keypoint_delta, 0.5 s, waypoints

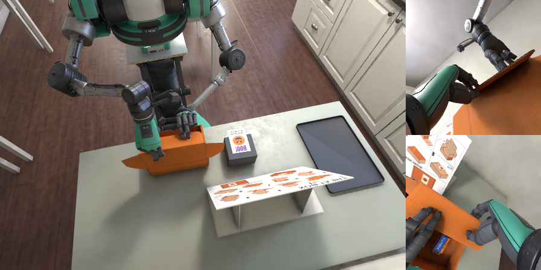R -177 696 373, -2 98 18, 17 18 -97, 31, tips 15 26 123, 24 71 125, 6 71 124, -10 40 64, -21 39 58. L -87 704 416, 20 -7 -98, 3 100 -6, 0, tips 16 -38 125, 24 -53 125, 4 -53 125, -10 -43 56, -22 -41 51. Base. Camera 927, -3 86 52, 100 4 0

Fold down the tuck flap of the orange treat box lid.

R500503499501502496499500506t501502500i500497500m499498500r500500495l500500496 L501500497496515499495487501t500508500i500489500m502489501r500501502l500501502 B500500500
